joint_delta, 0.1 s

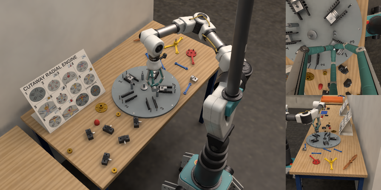R joints 105 34 -86 107 -82 97 114, 463 -46 137, 0 -1 -100, -76 65 0, 2, tips 0 -6 198, 8 4 200, -6 4 199. Torso joints 251. Base. Camera -163 893 1346, 39 -52 -76, -80 -59 -1

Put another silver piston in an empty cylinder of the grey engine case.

R455468477496448456483505t500511496i481491492m519492492 B500500500
